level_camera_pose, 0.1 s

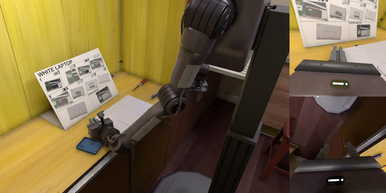R 308 685 1070, -3 99 17, -98 0 -18, 60. L -225 709 875, -56 23 80, 82 0 58, 7. Base. Camera 1501, 3 54 84, 100 -5 0
R577671517497599517402500482060 L444677469444523580582500558007 B500500500

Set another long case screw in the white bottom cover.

L444676468444523580582500558009
